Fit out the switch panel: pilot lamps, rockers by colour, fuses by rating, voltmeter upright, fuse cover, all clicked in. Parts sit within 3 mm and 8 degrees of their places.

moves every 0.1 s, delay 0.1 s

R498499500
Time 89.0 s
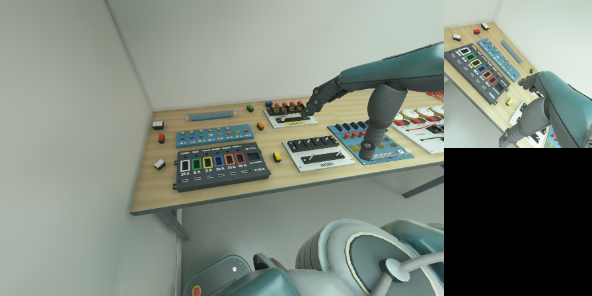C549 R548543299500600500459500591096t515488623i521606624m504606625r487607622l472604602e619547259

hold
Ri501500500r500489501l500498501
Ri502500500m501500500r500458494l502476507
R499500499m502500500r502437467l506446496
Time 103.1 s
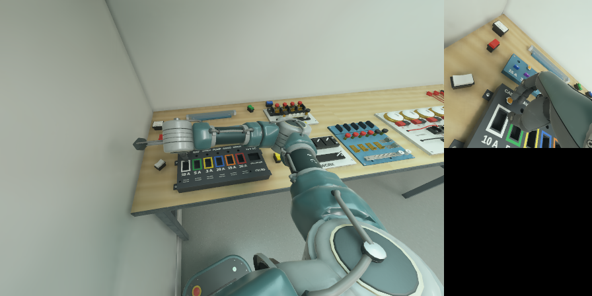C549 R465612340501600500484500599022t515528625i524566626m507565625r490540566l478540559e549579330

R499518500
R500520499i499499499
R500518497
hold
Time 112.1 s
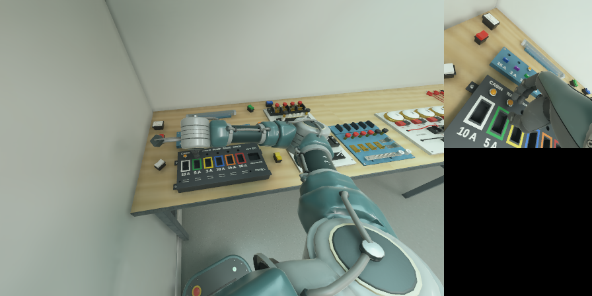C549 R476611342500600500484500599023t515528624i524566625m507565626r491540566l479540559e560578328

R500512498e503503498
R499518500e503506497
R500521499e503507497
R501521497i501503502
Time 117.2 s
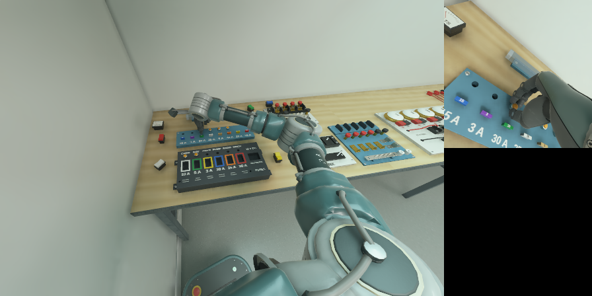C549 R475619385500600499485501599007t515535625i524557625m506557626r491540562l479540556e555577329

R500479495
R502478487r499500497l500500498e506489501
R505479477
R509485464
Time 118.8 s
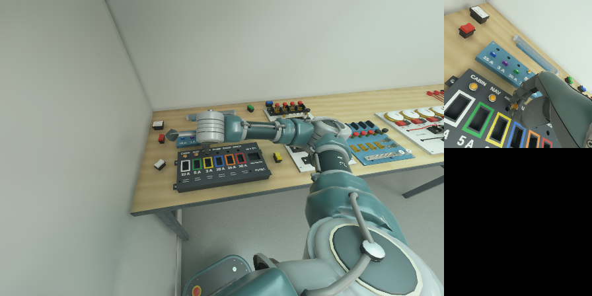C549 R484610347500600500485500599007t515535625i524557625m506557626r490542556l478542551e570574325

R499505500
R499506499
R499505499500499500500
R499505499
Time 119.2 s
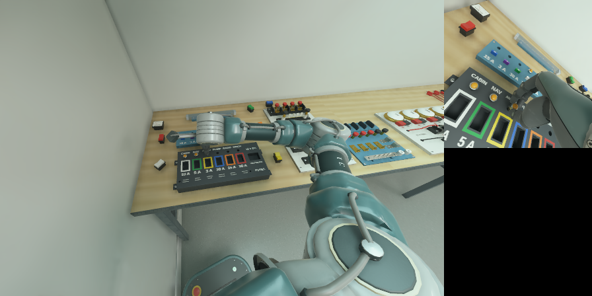C549 R484613347500600499485501599007t515535625i524557625m506557626r490542556l478542551e570575325

R500506499
R500507499
R500507499
hold
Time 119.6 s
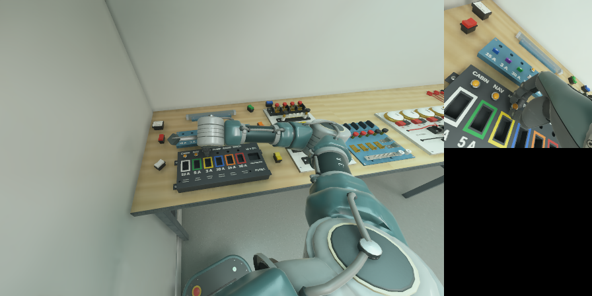C549 R484615347501600499484501599007t515534625i524557625m506557626r490542556l478542551e570576324

hold
hold
Rt500508498i499496499m500496499
Rt500501500i500499500m500499500
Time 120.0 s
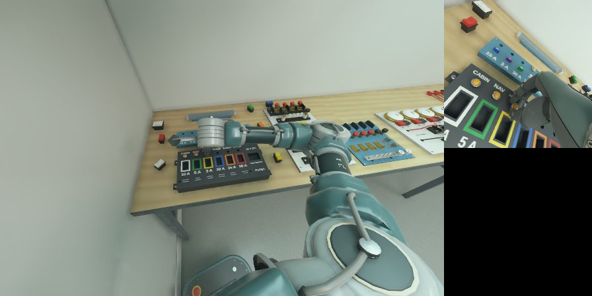C549 R484616347501600499484501599008t515534625i524557625m506557626r490542556l478542551e570577324

Rt500499500i500501500m500501500
Rt500499500i500502500m500502500
Rt500498500i500502500m500503500
Rt500498500i500503500m500503500
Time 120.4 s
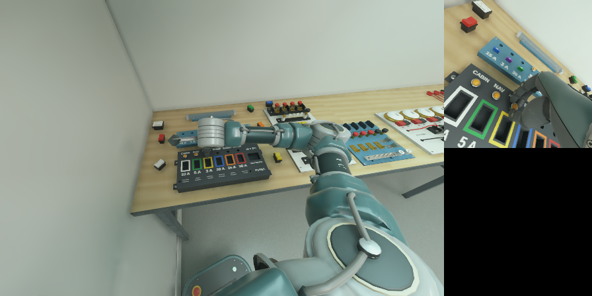C549 R484616347501600499484501599012t515532625i524559626m507559626r490542556l478542551e570577324

Rt500495499i500506499m500507499r500500503l500498503
Rt500497499m500505499r500499504l500499503
Ri500504500r500497504l501498506
Rr500499505l500500504
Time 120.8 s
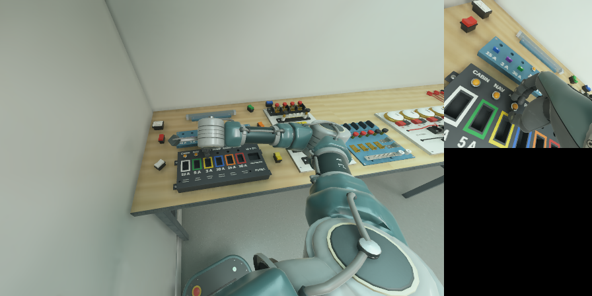C549 R484616347501600499484501599022t515528624i524565625m507565625r490541560l478540554e570577324

R499496499l500500503
R499490499r500500504l500500502
R501487497
R503489493r500500502
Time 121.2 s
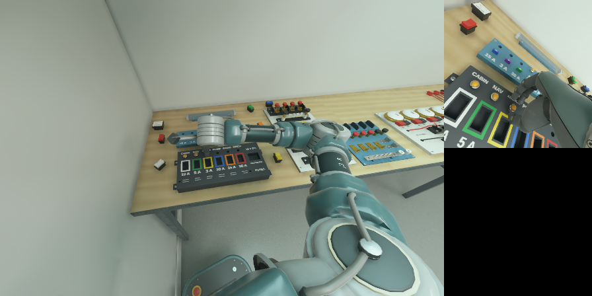C549 R484613347500600499484501599022t515528624i524565625m507565625r490540565l478540558e570576324

R506494490l501499502
R506498490r500500501l501500501
R504503492l500500501
R502507496
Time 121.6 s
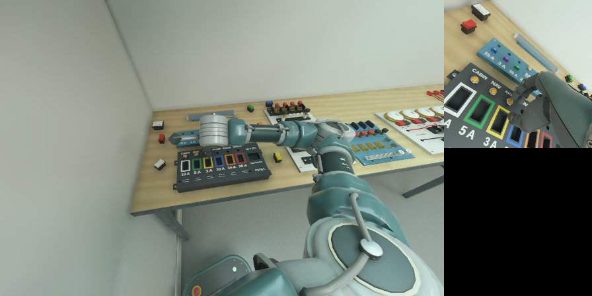C549 R487612344500600500484500599022t515528624i524565625m507565625r490540566l479540559e572575323

R500512498l500499500
R499518500
R499519499
R501518497i500500501
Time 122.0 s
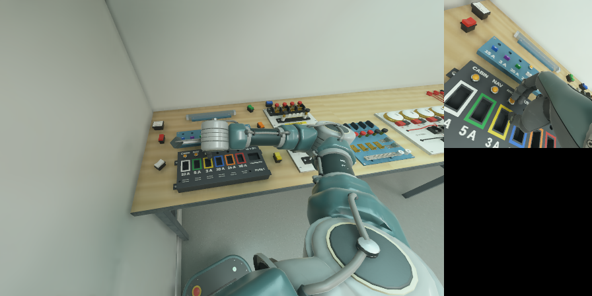C549 R486615345499600502484498599021t515528624i523564624m507565625r490540566l479539559e573577323

hold
hold
R501510495i501503502
R501503496
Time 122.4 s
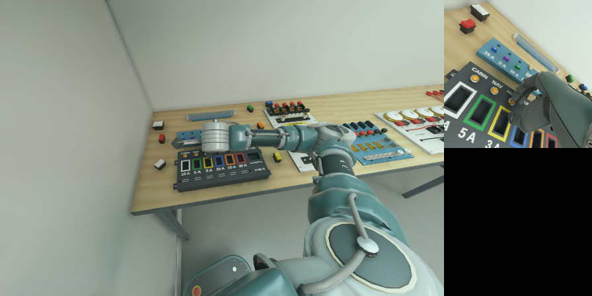C549 R486615345499600502484497599021t515528624i523564624m507565625r490540566l479539559e573577323

R501497498i501503502e499494502
R500491503e499490503
R499488517
R498489531i500499500
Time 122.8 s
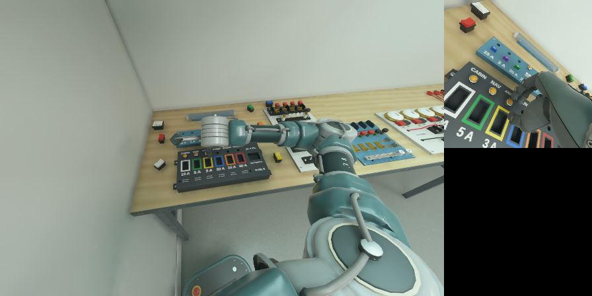C549 R487612346500600500484500599023t515528624i524567626m507565625r490540566l479539559e573575323

R497494543
R497497551i499499499
R497499554501501500500
R497499553
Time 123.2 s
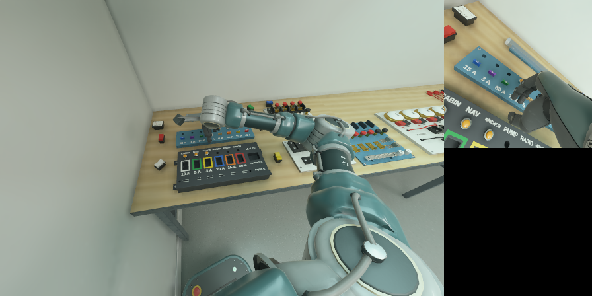C549 R486610365501600499484501599022t515528624i524565626m507565625r490540566l479539559e571573325

R498503549
R498507543e488499505
R498512529
R498514514
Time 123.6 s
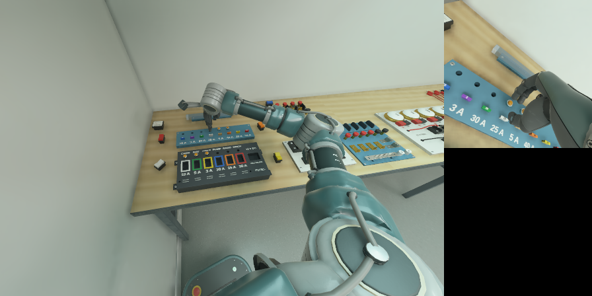C549 R485612384500600499485501599022t515528624i523566625m507565625r490540566l479539559e565573327

R499510504
R500504500
hold
hold
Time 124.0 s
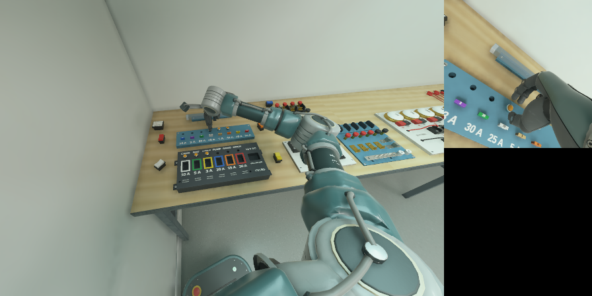C549 R485616387500600499485501599022t515528624i523566625m507565625r490540566l479539559e564574327

R499506499
R499512499501499500500
R499513499
R499509499
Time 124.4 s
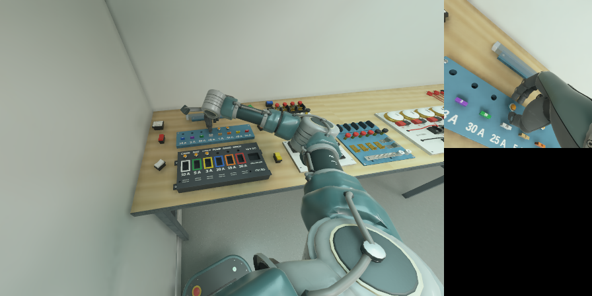C549 R485619387500600500484500599022t515528624i523566625m507565625r490540566l479539559e564575327

R499505498
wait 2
R500501499
Rt501501500i500498500m500498500
Rt500503500i500495500m500495500
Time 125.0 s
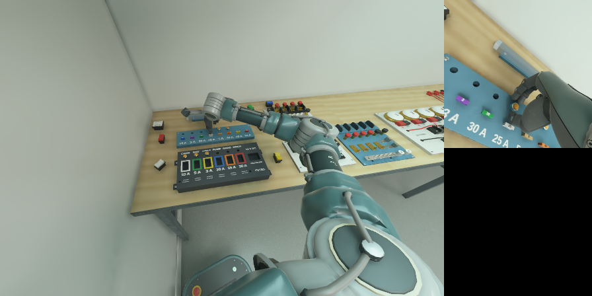C549 R485621387500600500484500599022t515529624i523565625m507565625r490540566l479539559e564577327

hold
Rt500504500i500495500m500495500
Rt500504500i500495500m500495500
Rt500504500i500495500m500495500
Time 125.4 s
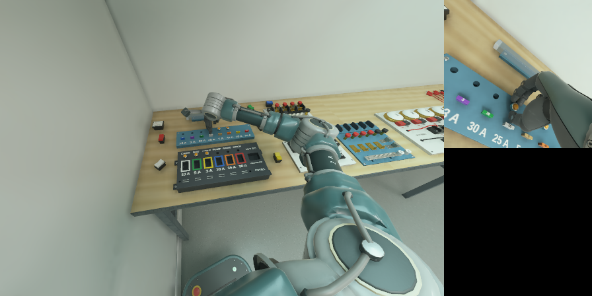C549 R485621387500600500484500599015t515530624i523560625m507560625r490540566l479539559e564577327

Rt500505500i500495500m500501500
Rt500505500i500498500
Rt501505499i500498499m499496499
Rt502510497i499495498m499493498r500500497l500501498
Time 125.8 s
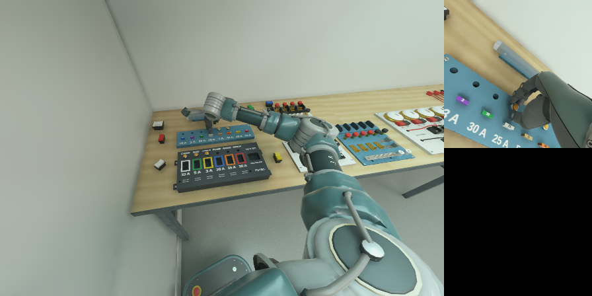C549 R485621387500600500484500599011t514533625i524557626m506559625r490540566l479539559e564577327

R500501499t502514495i498492497m499491497l501500497
R500496499m500493497r500500497l501501497
R500489498t502515495i498492497m500492497r500500497l501501498
R500482498t501512496i499493497m500493497l500500498
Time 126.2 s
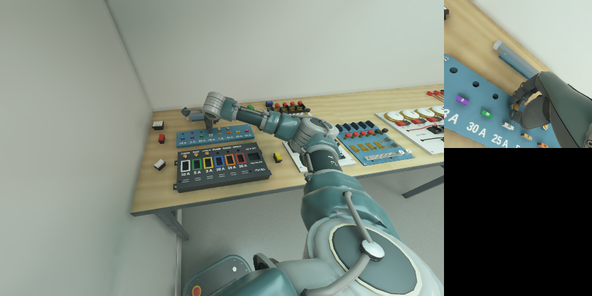C549 R485620387500600500484500599008t515534624i523556625m506557625r490540563l479539556e564576327

R500479495t501510497i499494498m500494498r500500497l500500498
R502478488r500500497l500500498
R505479478l500501498
R509485464r499501497l500501498e518492494
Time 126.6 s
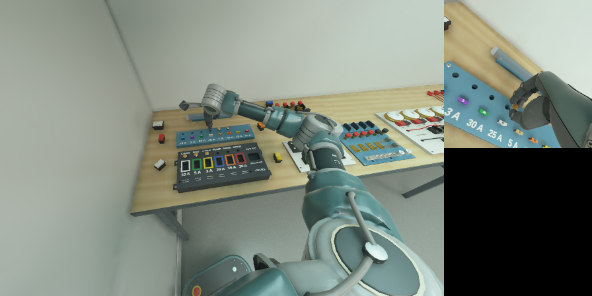C549 R486611382500600500484500599008t515533624i524556625m506557626r491540559l479540553e567573326

R511493454
R512498450499500500500t500512496l500501498
R512500450t501513496i499493498m499493497r500501499
R511501453t501515495m499492496
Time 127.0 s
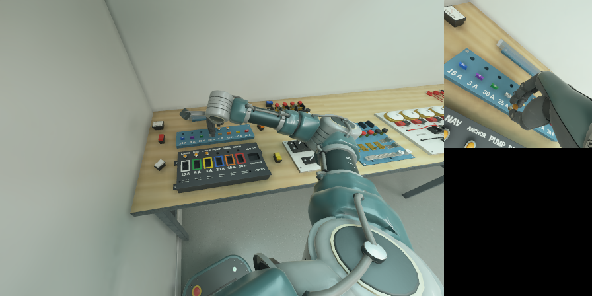C549 R490609366500600501484499599008t515533624i524556625m506557626r490541557l478541552e574572324

R510502457i498493497r500502499
R507504467
R504505478e507498496
R502504489499501499500t500512496i499494498m500494497
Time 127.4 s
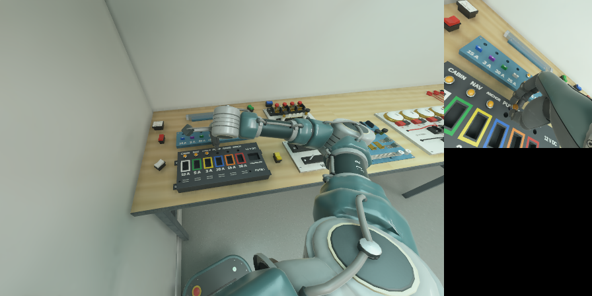C549 R494610350500600500484500599007t515534624i523555625m506556626r490543556l478542551e580572320

Rt500510497i499495498
R499499499499500500500
R499499499
Ri499496499m500495498
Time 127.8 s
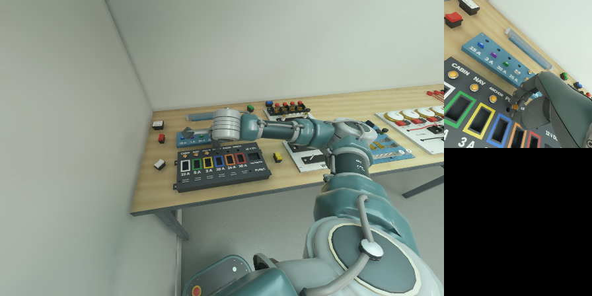C549 R494610349500600499485501599008t515533624i524555625m506557625r490543556l478542551e580572320

R500500499
R500502499
R501504499501500500500
R501505498
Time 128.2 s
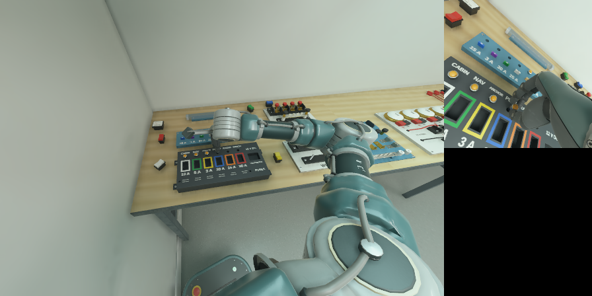C549 R495611349500600499485501599008t515533624i524556625m506557626r490543556l478542551e580572320

R500505498
R499506499
R499507499
R499507499
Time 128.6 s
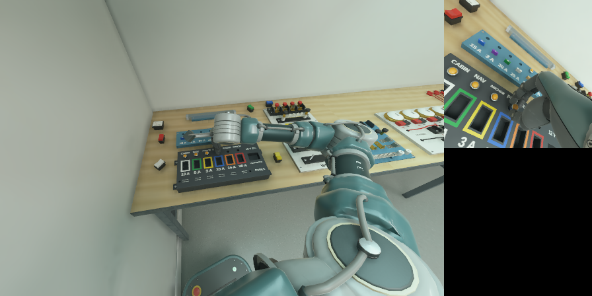C549 R495614349500600500485500599008t515533624i524556625m506557626r490543556l478542551e581573319

R500506499
hold
R500501498
hold
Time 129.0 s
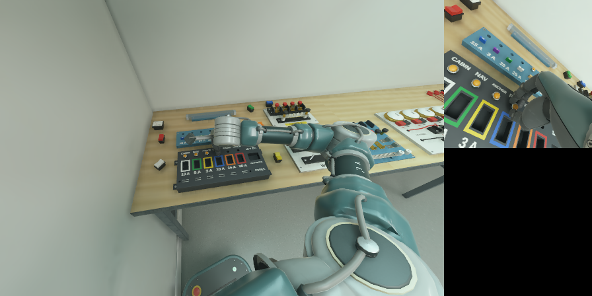C549 R495616349500600500485500599008t515534624i524556626m506557626r490543556l478542551e581574319

hold
Rt500505499i499497499m500497499
Rt500499500i500499500m500499500
Ri500501500m500501500
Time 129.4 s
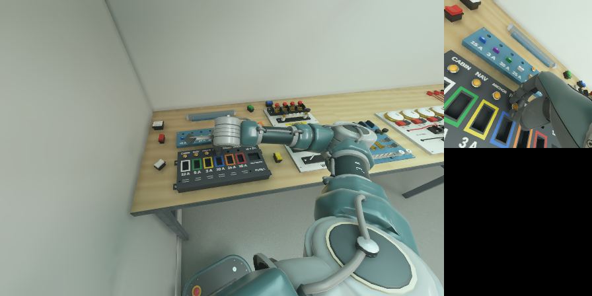C549 R495616349500600500485500599008t515533624i524556626m506557626r490543556l478542551e581574319

Rt500498500i500502500m500502500
Rt500498500i500502500
Rt500497500i500503500m500503500
Rt500495500i500508499m500508499r500500503l500500502
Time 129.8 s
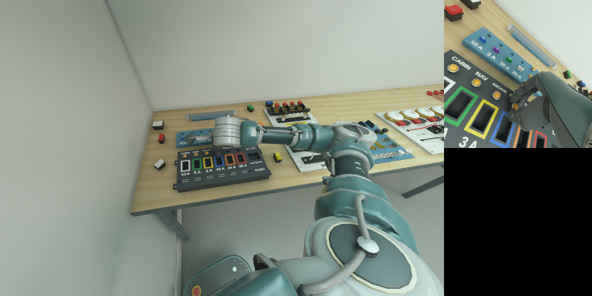C549 R495616349501600500485500599014t515531624i524559626m506560626r490543556l478542551e581574319

Rt500498500i499508499m500507499r500499504l500499503
Ri500505500m500504500r500498507l501498506
Ri500501500
R499496499m500499500r500501503l500500503
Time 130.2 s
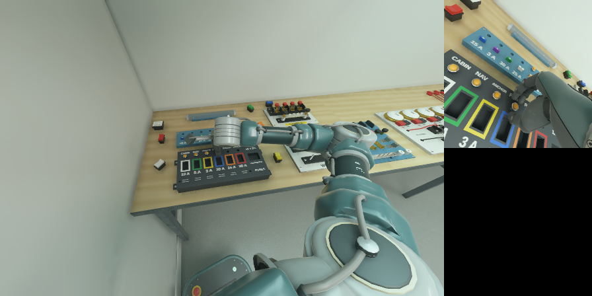C549 R495616349501600500485500599023t515528624i524566625m506566626r490541562l479540556e581574319

R499489499i500499500r500500502l500500502
R501486497r500500502l500500502
R504489494r500499503
R506494491r500499501
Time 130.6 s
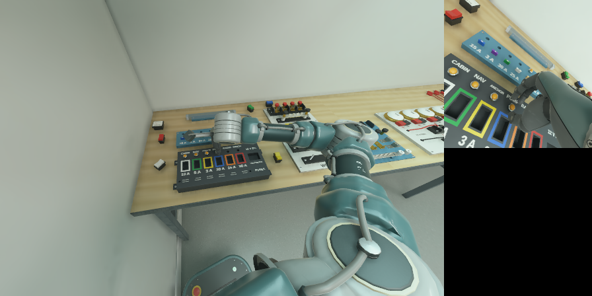C549 R495612348500600500485500599022t515528624i524565625m506566625r490541565l478540558e581573319

R507498490r500499501l500499501
R505503492
R502506495
R500512498
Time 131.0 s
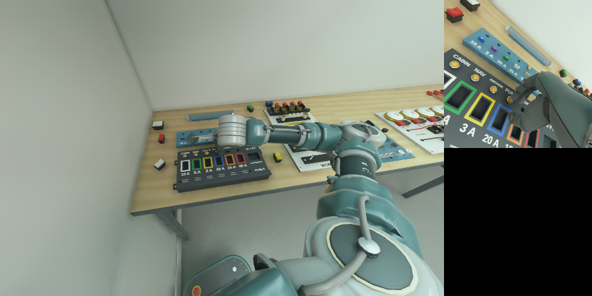C549 R498612345500600500485500599022t515528624i524565625m506565625r490540566l478539560e584572317

R499518500
R500522499
Ri501504502
R501519496
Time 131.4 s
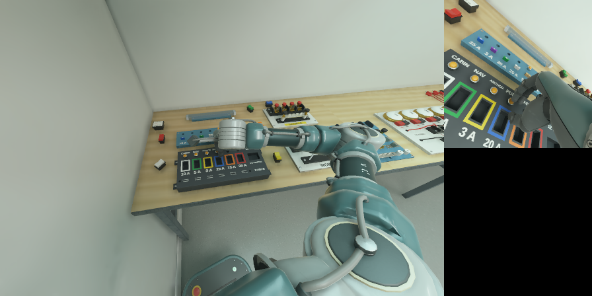C548 R497614347498600504485496599020t515528624i523560623m506565625r490540566l478539560e584573318

Ri501507504
Ri501508504
R501515495i501510504
R501509495i502511504
R501503497i502511504
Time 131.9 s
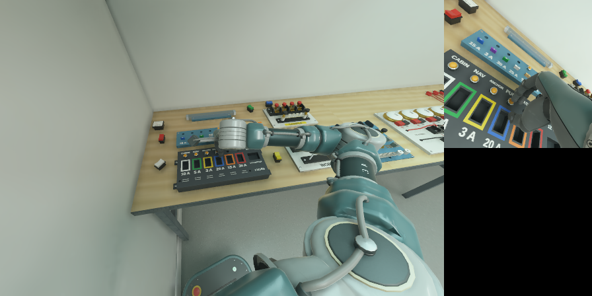C548 R497614347498600503485496599020t515529624i523561624m506565625r490540566l478539560e584573317

R500497499i502511503
R499493509
R498490522i500502500e497491504
R497491535i499495499
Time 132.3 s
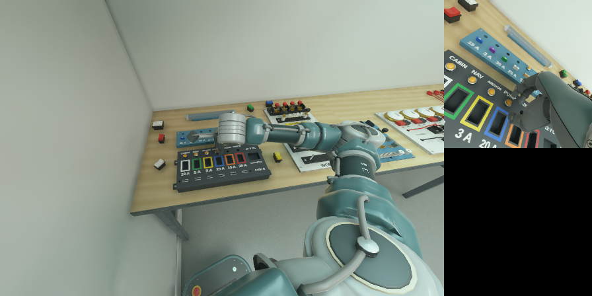C549 R497611350500600500485500599025t515529624i525572627m506565625r490540566l478539560e583571318

R497495546i499493498
R497498553
R497499556
R497501554501500500500
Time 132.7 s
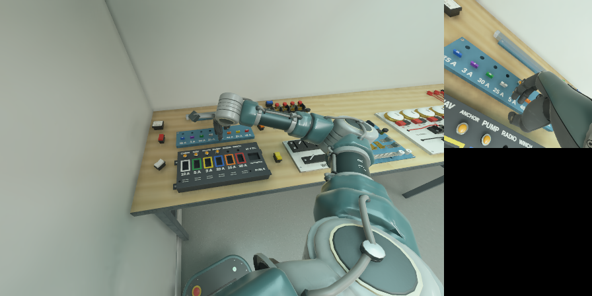C549 R497610368500600499485501599022t515528624i524565625m506565625r490540566l478539560e580571320

R497504549
R498509538
R498514523
R499513510e497502501
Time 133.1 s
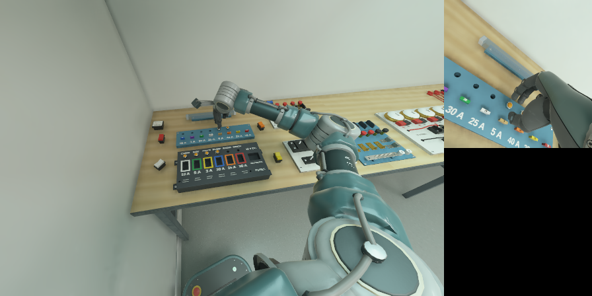C549 R496613387500600499484501599022t515529624i524565625m506565625r490540566l478539560e573572324

R500507502
hold
hold
hold
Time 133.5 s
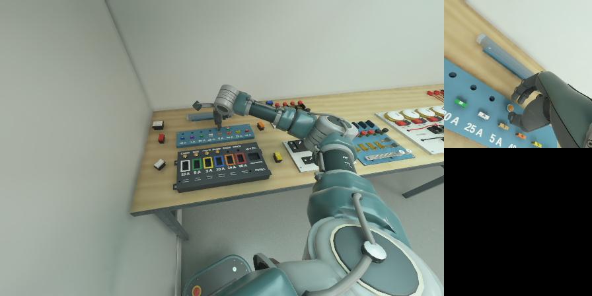C549 R496616389500600500485500599022t515529624i524565625m506565625r490540566l478539560e572573324

R499506499
R500512500
R500513499
R500510499
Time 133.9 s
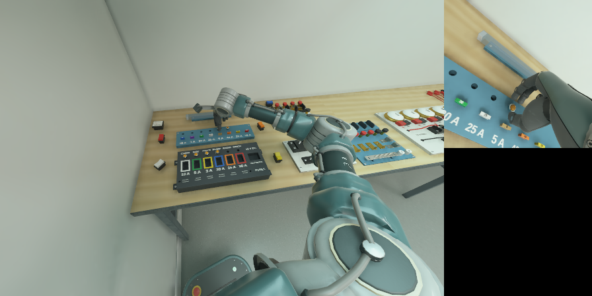C549 R496619389500600500485500599022t515529624i524565625m506565625r490540566l478539560e572574324

hold
hold
hold
Rt500504500i500496500m500495500
hold
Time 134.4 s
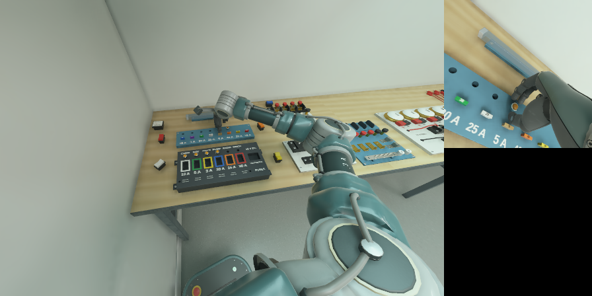C549 R496621389500600500485500599022t515528624i524565625m506565625r490540566l478539560e572575324

Rt500504500i500495500m500495500
Rt500505500i500495500m500495500
Rt500505500i500495500m500495500
Rt500506500i500495500m500495500
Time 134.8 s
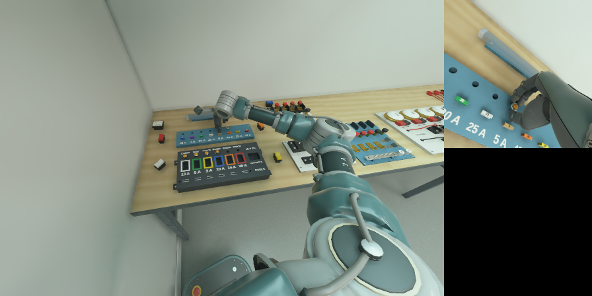C549 R496620389500600500485500599011t515532625i524558625m506558626r490540566l478539560e572575324

Rt500501500i500495500m500499500
Rt501507498i499498499m500497498
R500502498t501512496i498496498m500495497r500500497l501501498
Rt502517494i498495497m500493496l501501497
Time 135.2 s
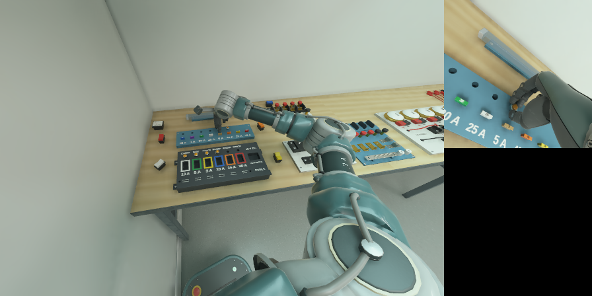C549 R496620389500600500485500599009t515533625i524557626m506557625r490540566l478539560e572575324

R500498499r500500497
R500492499i499493497r500500497l501500497
R499485499t501514496r500500497
R500480497r500500497l500500498
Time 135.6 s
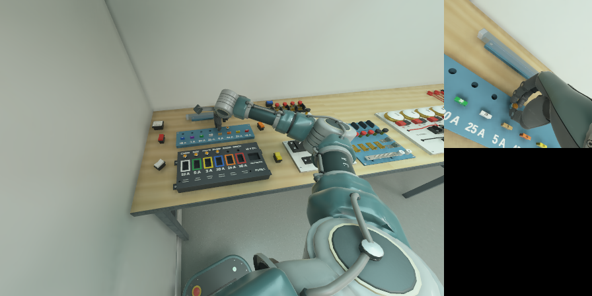C549 R496618389500600500485500599007t515535624i524557625m506557625r490540561l479539555e572574324

R502479491r500500497l500500498
R504478482
R507482471r500501497l500501498
R510489460
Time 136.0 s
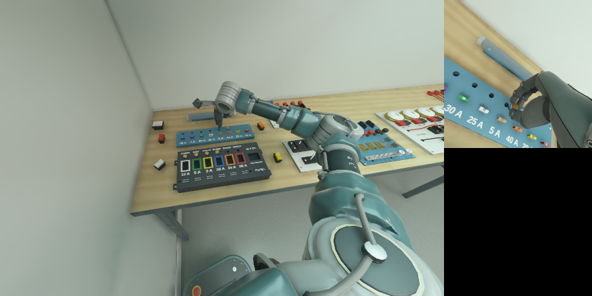C549 R498609382500600500485500599008t515535625i524557625m506557625r490540558l479540553e576571322

R512496452e526493485
R512498449t500514495r499501499l500501499
R512500450
R511502454
